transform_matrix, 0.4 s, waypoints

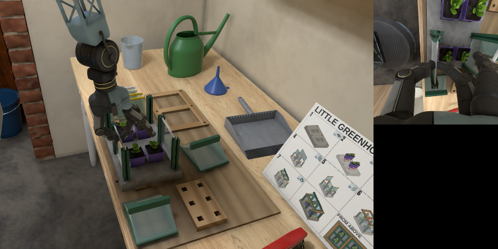R 474 162 165, 14 2 -99, 99 4 14, 0, tips 0 -11 175, 30 95 176, 0 9 177, -30 97 176. Base. Camera 339 -653 787, 33 75 -57, 93 -36 6
matrix: -0.038 0.989 0.143 0.474 0.999 0.036 0.016 0.162 0.010 0.143 -0.990 0.165; gripper: 0.000; thumb: 0.000 -0.011 0.175; index: 0.030 0.095 0.176; middle: 0.000 0.009 0.177; ring: -0.030 0.097 0.176
base: 0.000 0.000 0.000

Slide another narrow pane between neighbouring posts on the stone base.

matrix: -0.033 0.990 0.137 0.474 0.999 0.033 0.005 0.162 0.000 0.137 -0.991 0.167; thumb: 0.000 -0.012 0.175; middle: 0.000 0.010 0.176
